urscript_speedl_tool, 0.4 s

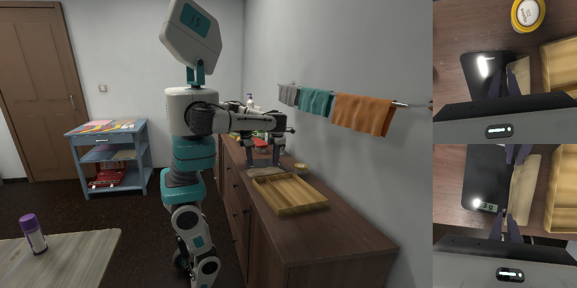R 193 530 1098, 18 98 2, 13 0 -99, 14. L 344 536 1115, 0 100 0, 13 0 -99, 14. Base. Camera 588, -1 35 94, 100 2 0

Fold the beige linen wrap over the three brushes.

speedl(in_tool([0.052, 0.016, 0.016, 0.00, 0.09, 0.00]), a=5) # right
rq_move(240) # right
speedl(in_tool([-0.003, 0.030, 0.008, 0.00, 0.00, 0.00]), a=5) # left
rq_move(243) # left
set_base([0.000, 0.000, 0.000])
